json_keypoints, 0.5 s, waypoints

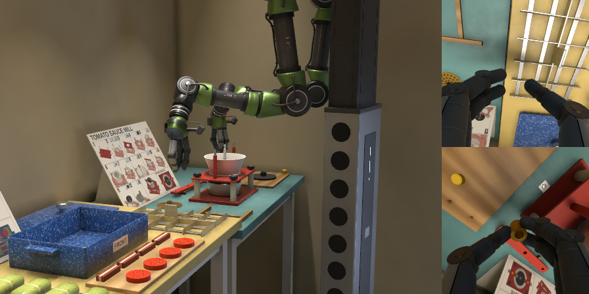R 468 -97 148, -5 3 -100, -87 49 6, 8, tips 0 -12 144, 12 14 146, -12 13 146. L 281 454 192, 0 0 -100, -21 98 0, 23, tips 0 20 145, 12 -20 146, -12 -20 146. Base. Camera -736 1902 536, 51 -85 -16, -86 -51 0
{"right": {"points": [474.1, -101.2, 267.4, 480.4, -104.2, 146.8, 455.8, -90.2, 148.5], "thumb": [0.0, -12.0, 144.5], "index": [11.5, 13.9, 146.0], "middle": [-11.5, 12.9, 146.4]}, "left": {"points": [281.7, 454.2, 312.3, 277.0, 474.8, 192.3, 286.0, 432.9, 192.4], "thumb": [0.0, 20.2, 145.2], "index": [11.5, -19.7, 146.5], "middle": [-11.5, -19.8, 146.1]}, "base": [0.0, 0.0, 0.000]}

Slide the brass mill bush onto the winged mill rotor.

{"right": {"points": [363.4, 42.3, 359.3, 365.2, 41.6, 238.9, 347.9, 51.5, 240.2], "thumb": [0.0, -1.9, 140.4], "index": [11.5, 5.3, 142.7], "middle": [-11.5, 3.2, 142.9]}, "left": {"points": [281.9, 454.6, 312.2, 277.2, 475.2, 192.1, 286.2, 433.4, 192.2], "thumb": [0.0, 20.6, 145.6], "index": [11.5, -20.3, 146.4], "middle": [-11.5, -19.6, 146.1]}}
